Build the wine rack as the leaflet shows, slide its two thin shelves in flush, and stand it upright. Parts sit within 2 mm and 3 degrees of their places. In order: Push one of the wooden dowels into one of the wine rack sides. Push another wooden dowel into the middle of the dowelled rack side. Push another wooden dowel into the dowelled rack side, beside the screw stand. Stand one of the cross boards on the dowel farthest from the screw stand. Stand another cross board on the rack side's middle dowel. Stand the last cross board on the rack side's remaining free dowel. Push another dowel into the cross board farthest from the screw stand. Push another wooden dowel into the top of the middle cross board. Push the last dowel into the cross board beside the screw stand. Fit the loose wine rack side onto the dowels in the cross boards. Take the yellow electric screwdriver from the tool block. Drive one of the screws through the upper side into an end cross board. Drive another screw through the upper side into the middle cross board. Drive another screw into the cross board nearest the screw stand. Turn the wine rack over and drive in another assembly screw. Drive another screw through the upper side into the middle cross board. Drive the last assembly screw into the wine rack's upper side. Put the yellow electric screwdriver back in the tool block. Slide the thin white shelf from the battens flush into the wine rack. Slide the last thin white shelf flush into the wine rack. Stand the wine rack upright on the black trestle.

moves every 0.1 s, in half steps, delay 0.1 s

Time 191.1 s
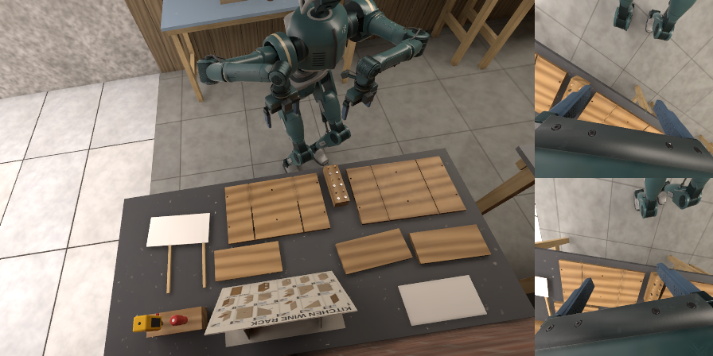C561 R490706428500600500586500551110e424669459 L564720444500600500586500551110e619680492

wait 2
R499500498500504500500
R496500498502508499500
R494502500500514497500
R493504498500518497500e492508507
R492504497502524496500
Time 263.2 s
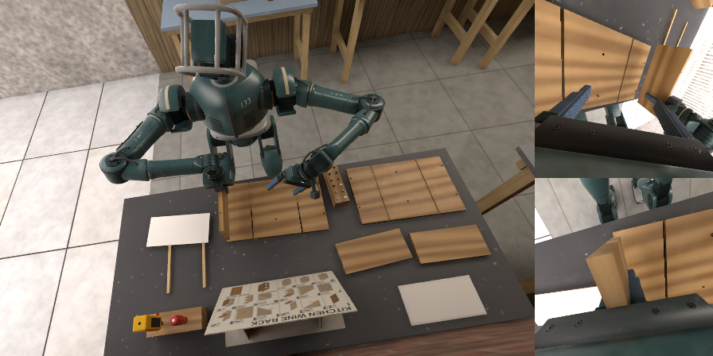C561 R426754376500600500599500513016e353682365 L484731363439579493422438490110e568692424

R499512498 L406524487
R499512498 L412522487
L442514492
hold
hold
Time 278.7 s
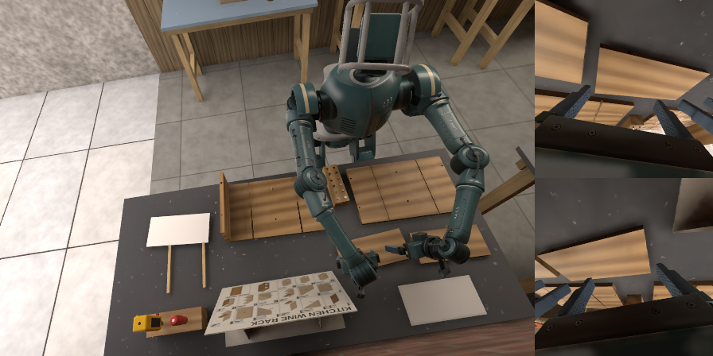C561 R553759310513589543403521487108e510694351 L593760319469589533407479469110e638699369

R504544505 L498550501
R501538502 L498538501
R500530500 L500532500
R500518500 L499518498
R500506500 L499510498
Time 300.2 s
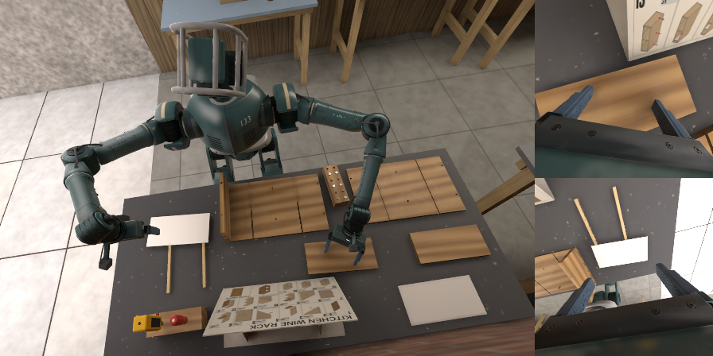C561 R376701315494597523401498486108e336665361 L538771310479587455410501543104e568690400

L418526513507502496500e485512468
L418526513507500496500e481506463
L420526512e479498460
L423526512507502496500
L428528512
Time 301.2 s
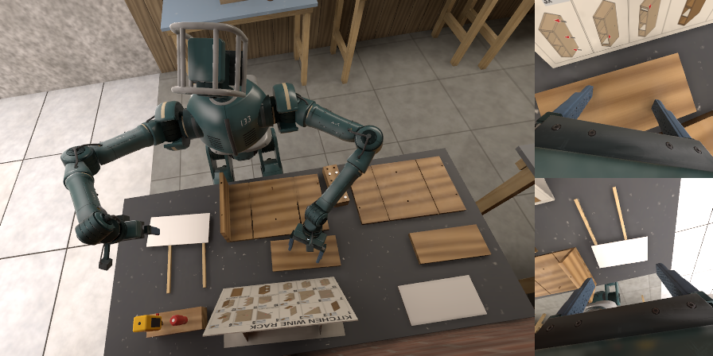C561 R376701315494597523401498486108e336665361 L505771313481590460410500544104e560689386

L496450501
L500440500
L501454502e502472509
L500474500e500482503
hold
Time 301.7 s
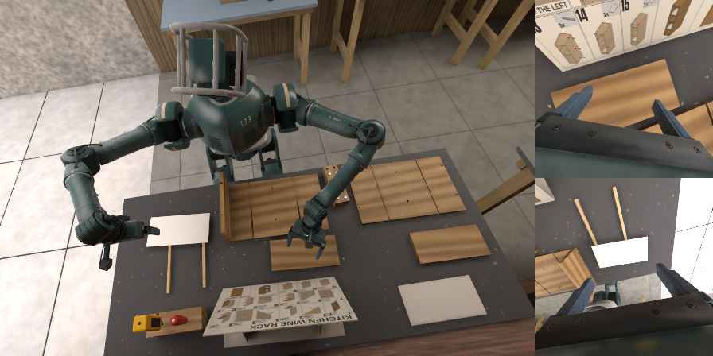C561 R376701314494597523401498486108e336665361 L504760314481590461410500544104e561684388

hold
hold
hold
R521510511499500496500e500492506 L500500500503506497500
R547520523499500493489e499484511 L498498501505512496500
R571532536498502489500e498490507 L498494501507518496500
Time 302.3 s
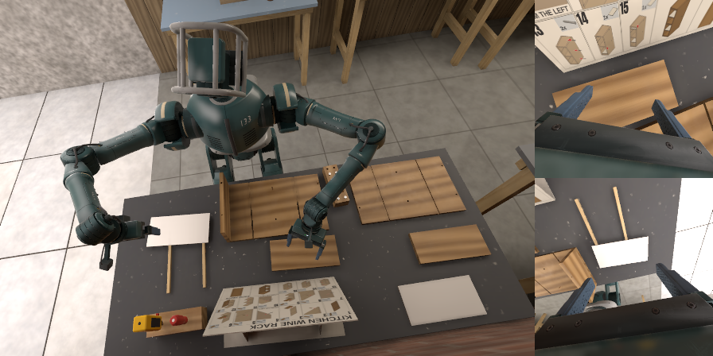C561 R377701315495597523401499486108e335664361 L504760314481591462411500545104e561683387

R586538544497502487481e497500503 L501492502509520495500
R595542550497502484500 L501492502509522495500
R597542550497502484490 L500492503509524495500
R599544549497504484500 L500492503510524494500
R599544549497504484491 L498494501510524494503
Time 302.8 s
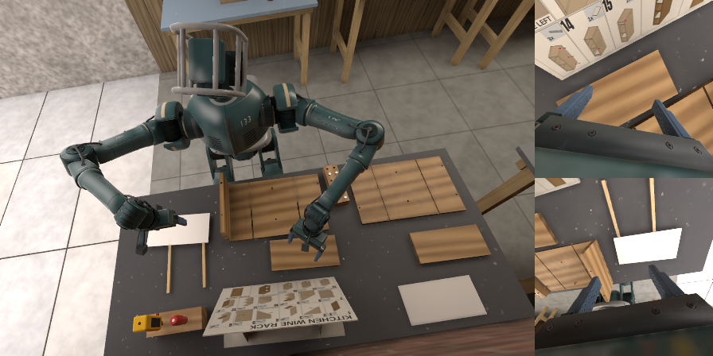C561 R399711327506598521401509487079e336664362 L504758314479594473421500561104e559682386

R597544550497502484500 L500494500510522494500
R596542549497502484491e527500479 L501494502508522493500
R598542547497502484500e531500475 L500492503508524493500
R598542547495502483490e537502473 L501492502510524494500
R598542547495502483500e543502470 L501492502510522494500
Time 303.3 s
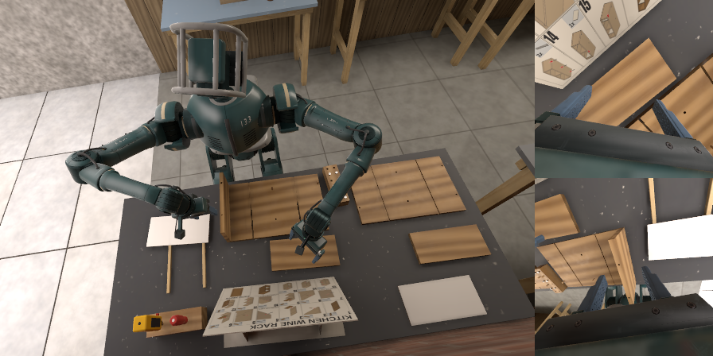C561 R424722340520596517403522489061e342665356 L504756315481597485435499576107e557682382

R596542549497502484491 L501494502510522494500
R597542550497502484500 L501492502509524495500
R599542549497502484491 L501494502509524495500
R598542547495502483500 L501494502510522494500
R598542547494502484491 L501492502509522492500
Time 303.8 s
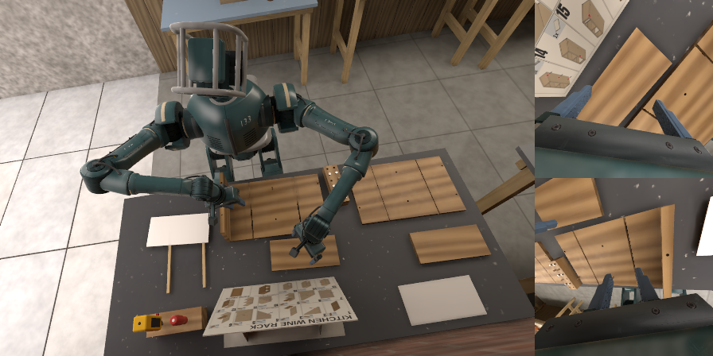C561 R449733353533593514407535490035e356666348 L505754315484599497452495588107e553681378

R598542547494502484500e593494479 L501492502509524492500
R598542547497502484491 L501492502509524495500
R598540547497502484500 L504492502509522495500
R598542547497502484492 L503492500510522494503
R599542549494502484500 L501492502510524494500
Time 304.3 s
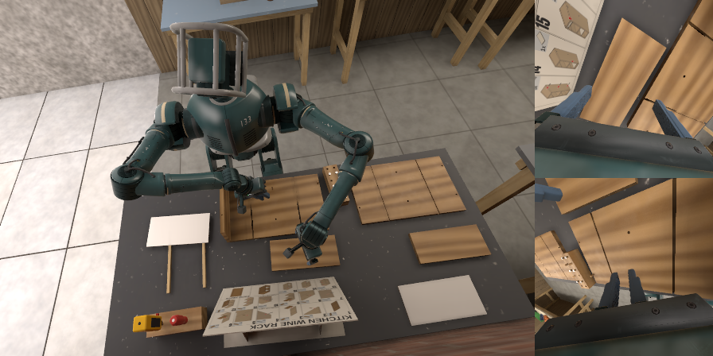C561 R473744366546588511412547490017e380666342 L505752315490599508471489595107e548680374

R595540547494502484500 L501492502509522495500e478490484
R581532538495502486500 L504494502506518495500
R562524528498502489500 L503494500506514495500
R536514514
R514504504499502498503
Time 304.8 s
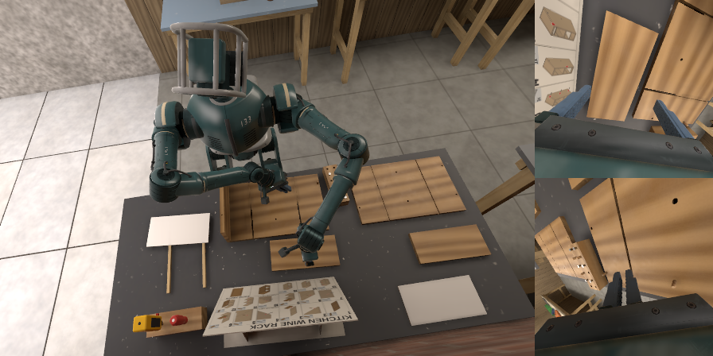C561 R494753377556583508418556490008e403673343 L506750316498599517487483598110e543679370

R502500499499500498503 L500500500500500500500
R500500500499500498495
L500500500
hold
hold
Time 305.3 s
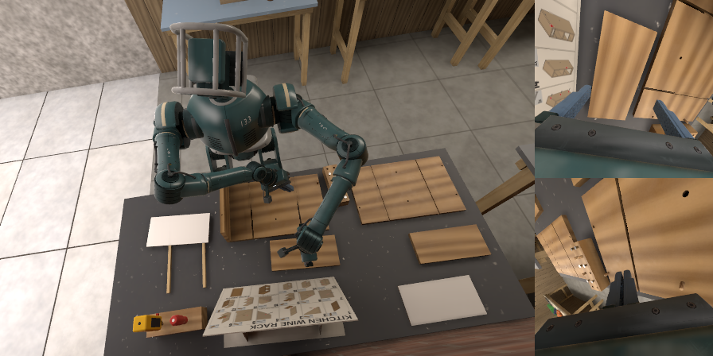C561 R496754378557582507419557490002e405675343 L506750316498598518488482598110e543679370

hold
hold
R508534501500502500500e520520501 L502540490500502500500
R518564503500504500500 L504578483498504501500
R518564503 L504592486
R508544501 L502574490
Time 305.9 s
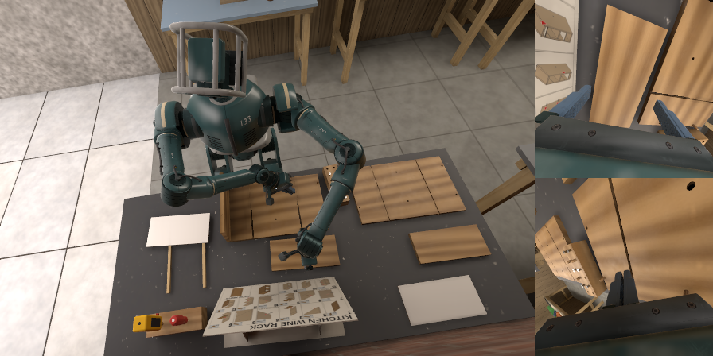C561 R499762378557582506419557492002e408679343 L507760314498598517490482598110e542683368

R500530500 L500558494499500498500
R500522500 L502548499
R500514500 L500530503
R500508500 L500510506
R499506498 L499500508
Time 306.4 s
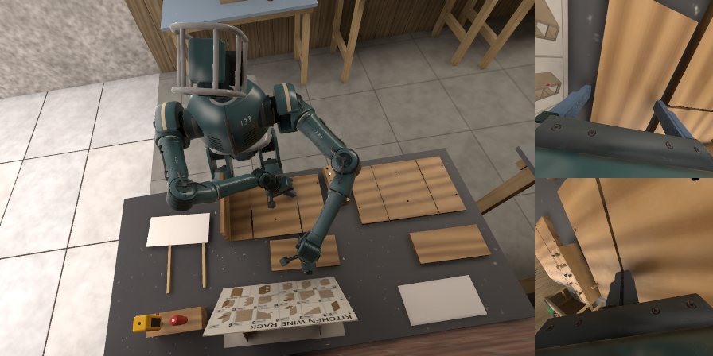C561 R499768378557582506419558492002e410687342 L507772313499599517490483598110e540691366

R500508500 L499498511
R500508500e504500502 L498500513
R500510500 L498500513
R500514500 L499500514
R500516500 L501500513
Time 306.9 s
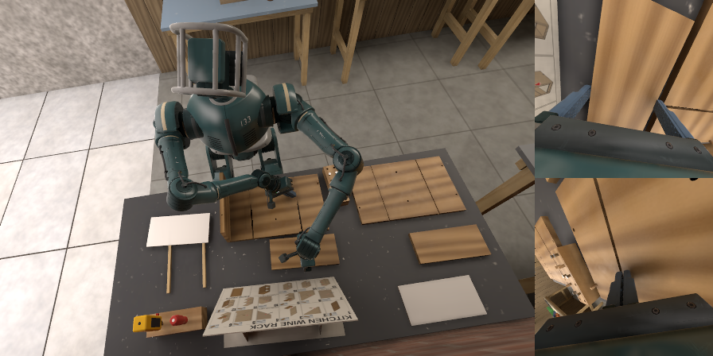C561 R499769378558581506419558492002e410688342 L506772316499599517490483598110e542690367

R500518500 L501500510
R500520500 L501500510
L501502510
L501502510
L499502511
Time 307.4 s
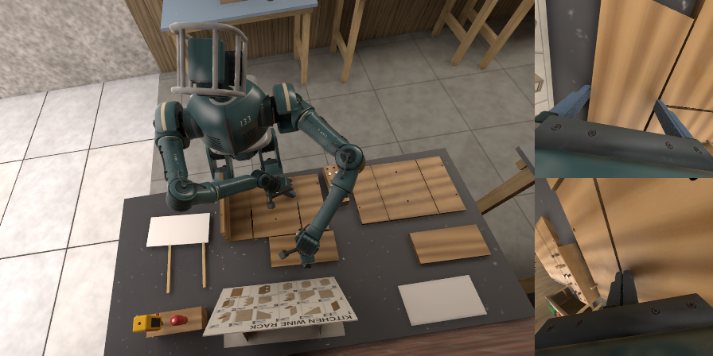C561 R499769378558581506420559492001e409688342 L506772319499599517490483598110e543689368

L499500511
L499500511
L499500511
L499496511
R502520499498502504500 L499490511
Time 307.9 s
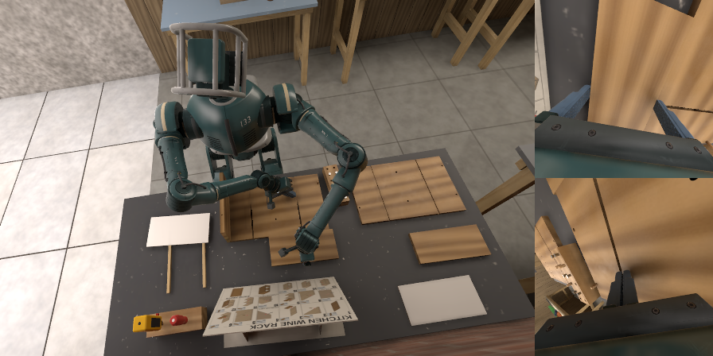C561 R499769378558581506420559492001e409688342 L506772320499599515490485598110e545689370

L499484511
L501478513
L499472514
L499464517
L499460523e508476509
